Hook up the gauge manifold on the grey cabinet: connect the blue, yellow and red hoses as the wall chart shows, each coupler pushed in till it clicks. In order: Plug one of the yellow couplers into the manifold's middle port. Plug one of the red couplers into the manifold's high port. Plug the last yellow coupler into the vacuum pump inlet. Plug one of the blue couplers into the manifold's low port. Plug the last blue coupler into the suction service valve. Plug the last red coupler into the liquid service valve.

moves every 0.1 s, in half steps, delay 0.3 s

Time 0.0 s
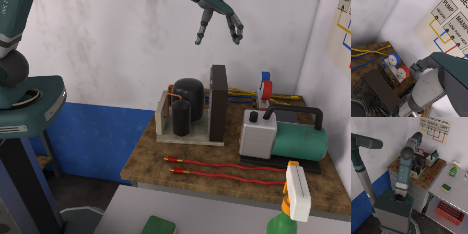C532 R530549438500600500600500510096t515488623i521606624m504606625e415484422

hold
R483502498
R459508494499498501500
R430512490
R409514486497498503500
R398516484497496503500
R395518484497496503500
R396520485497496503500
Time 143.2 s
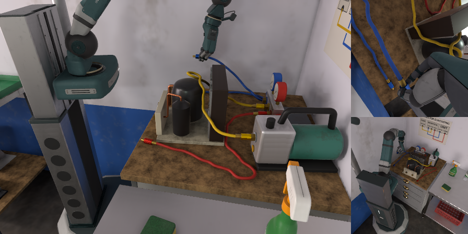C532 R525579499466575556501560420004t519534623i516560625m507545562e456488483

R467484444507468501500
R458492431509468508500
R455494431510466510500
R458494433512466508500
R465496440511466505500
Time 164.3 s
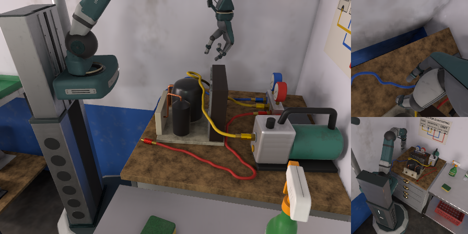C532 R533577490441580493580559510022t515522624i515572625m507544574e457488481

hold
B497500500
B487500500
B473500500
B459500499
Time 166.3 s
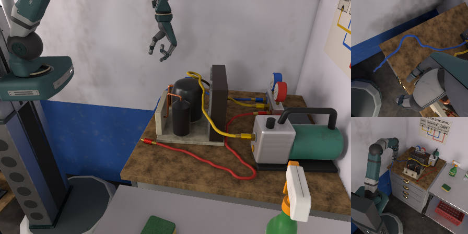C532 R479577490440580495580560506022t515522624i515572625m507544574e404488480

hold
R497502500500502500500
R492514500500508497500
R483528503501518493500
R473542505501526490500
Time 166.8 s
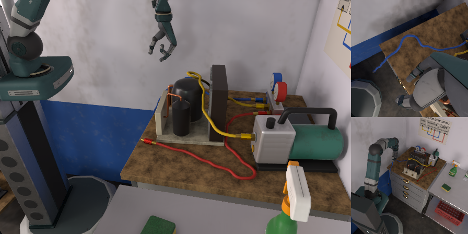C532 R479577490440580495580560506022t515522624i515572625m507544574e404488480

R468552505502532489500
R465556505502534489500
R465556505504536487500
R463558504505536489500
R463560504505536489500
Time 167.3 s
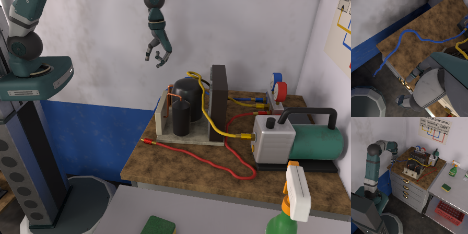C532 R473587491446584508583555490022t515522624i515572625m507544574e398485480

R468562505507534484500
R470564505506532481500
R475570504508530480500
R479574502509528478500
R479574502511528477500
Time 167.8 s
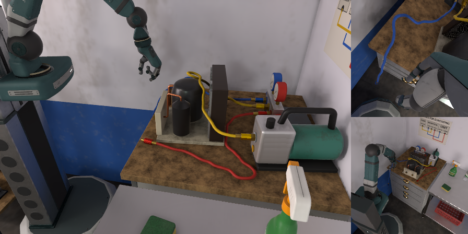C532 R465603493462588527582546466022t515522624i515572625m507544574e395483480

R479574502512528476500
R479576502513528477500
R479576502515526478500
R480576503516526477500
R480576503516524477500
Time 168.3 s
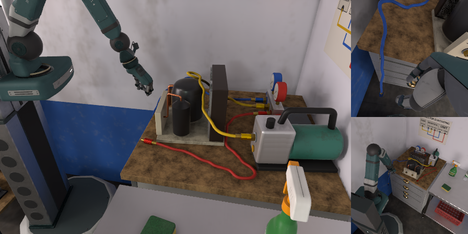C532 R460622495489590543579534449022t515522624i515572625m507544574e404488481

R480578503518524475500
R479582502519522477500
R479586502519520474500
R480590503519516471500
R480594503519514468500
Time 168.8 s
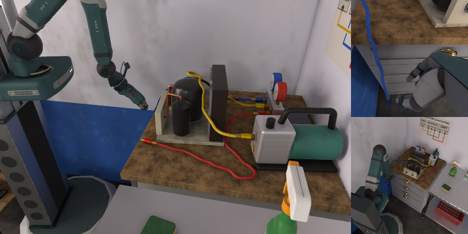C532 R456642497517582555572528437022t515522624i515572625m507544574e425507484

R480596503519512468500
R480596503519512468500
R482592502519510468500
R483576501516508474500
R486558500512506481500
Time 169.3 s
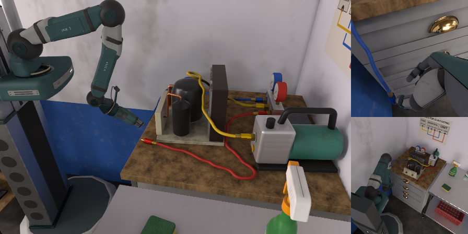C532 R452665498543564564570521431022t515522624i515572625m507544574e443552488

R494532500507502490500
hold
R501502499
R501500499500500500500
R503498500
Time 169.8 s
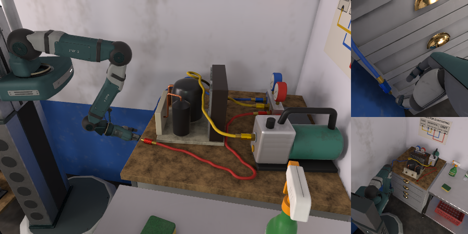C532 R449679499556548568570517430022t515522624i515572625m507544574e442575489

R514488508
R527478517501496501500
R538472524503496503500
R543470527503496503500
R541480530500494503500
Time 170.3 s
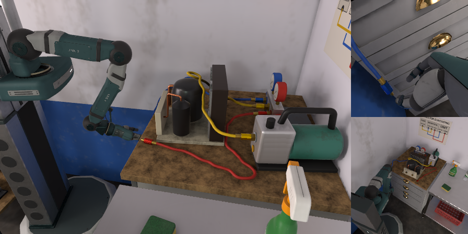C532 R452677500555548568570518431022t515522624i515572625m507544574e442572490

R534492531499492501500
R526498527500494500500
R519500521500496500500
R510502512
hold
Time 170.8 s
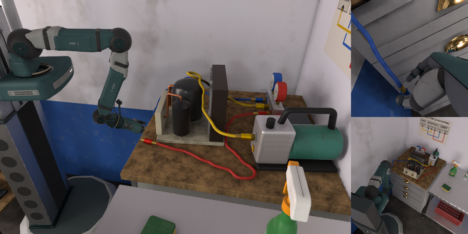C532 R461673508551548572573519435022t515522624i515572625m507544574e442562495

R500500500500500500500
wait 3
R500504500t500506500i500496500
R499506501
Ri500496500
Rt500504500i500496500
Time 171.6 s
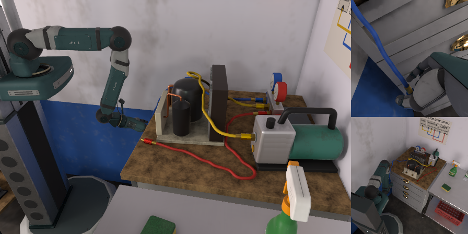C532 R462673509550548572574519436022t515522624i515572625m507544574e442562496

R500500500t500504500i500496500
Ri500496500
Rt500504500i500496500
Ri500496500
Rt499504500i500496500
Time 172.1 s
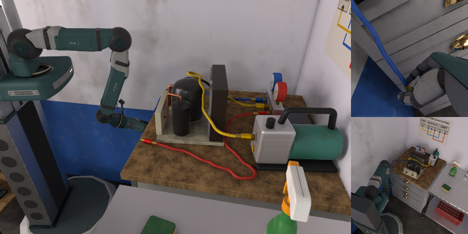C532 R462674510550548572574519436010t516530624i516566625m507544574e442563496

Rt499504500i500495500
Rt499504500i500495500
Rt500504500i500495500
Rt500504500i500495500
Rt500504500i500495500
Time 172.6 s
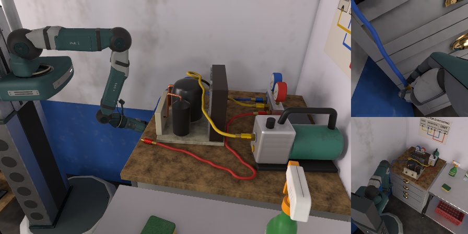C532 R462674510550548572574519436002t515535624i516559625m507544574e442563496

Rt500504500i501495500
Rt500501499i500497499
Rt501509497i502490496m500500499
Rt502517493i503483492m500500497
Rt503521491i504480490
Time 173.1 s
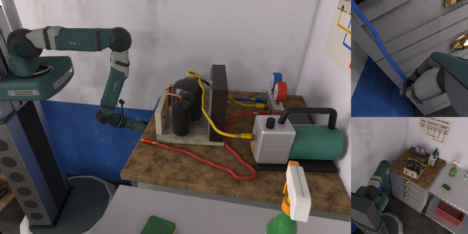C532 R462674510550548572574519436000t515539625i516554626m507544574e442563496

Rm500500497
Rm500500497
Rm500500497
Rm500500497
Rm500500497
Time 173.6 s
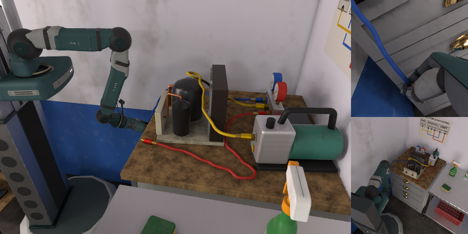C532 R462674510550548572574520436000t515541624i517550624m507544569e442563496

R499498499497500500500m500500497
R493492490490498505500m500500497
R488486481480494509500m500500497
R482480472474492514500m500501498
R479478467471490517500
R478476465469488518500
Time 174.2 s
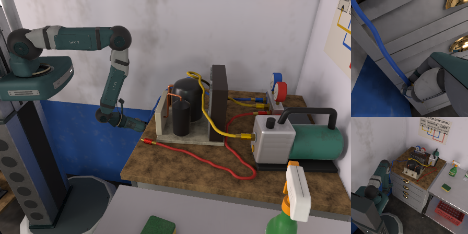C532 R461673507547554570575517436000t515541624i517550624m507544564e442559494

R478476465469486518500
R476476467471486519500
R476476467472486521500
R478476465474484522500
R478478465474482522500
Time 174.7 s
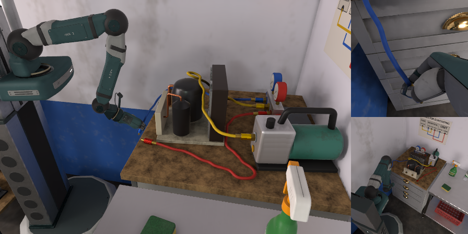C532 R454668498530577556579513440000t515541624i517550624m507545563e441542487

R478478465477482522500
R478478463478480523500
R478478463480480525500t502517493i503484493
R479474461481478523500t503518492i504483492
R484464452481478520500t503519492i504481491
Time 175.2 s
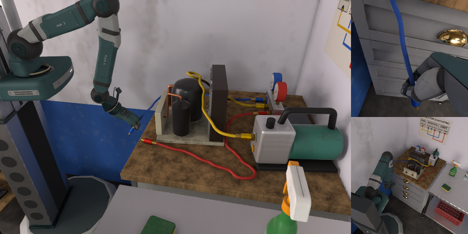C532 R447663488506592540585516450000t515541624i517550624m507545563e436525480

R491454442481476518500t503516493i503484492
R499446434481474515500t502514495i502486494
R503440432481474512500t503516494i503484493
R505438431481474512500t503519492i504482491
R505436431483472512500t503520492i504481491
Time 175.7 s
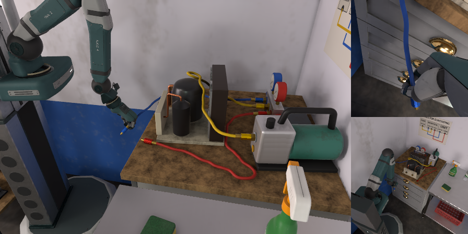C532 R443653475483596521591523465000t515542623i517550625m507545563e426508470

R501432441483470512500
R499428455485468510500
R493424469488466510500i504481491
R491420480489466509500t503520491
R488418486489466509500t502517493i503483492
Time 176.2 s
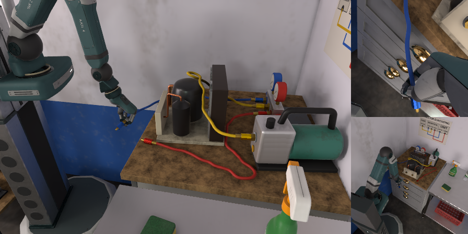C532 R444635459471596500595528485000t515542624i517551625m507545563e408492465

R488420489489464509500t503519492i504481491
R490424490489464509500t503520491
R493430490490466507500i503480490
R501454493492466509500
R508478497492464509500
